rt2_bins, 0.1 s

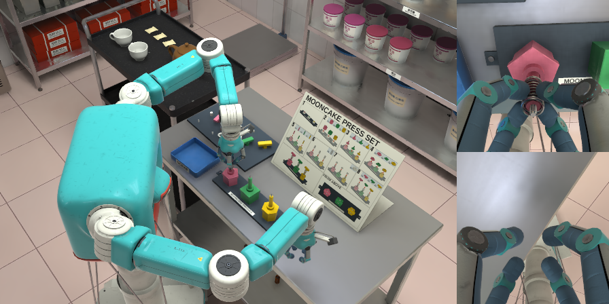R 547 -205 103, -1 0 -100, -93 -36 1, 27, tips 0 -20 123, 20 0 123, 0 20 123, -20 0 123. L 362 170 113, 0 0 -100, 99 -17 0, 13, tips 0 13 121, 13 0 122, 0 -13 121, -13 0 122. Base. Camera 319 -1009 1339, 2 71 -71, 100 -4 -1

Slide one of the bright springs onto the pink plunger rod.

0 128 128 128 128 128 128 201 128 128 128 128 128 128 128 128 128 128 128 128 128 128 125 128 128 128 255 128 128 128 128 128 128 128 128 128 128 128 128 128 128 128
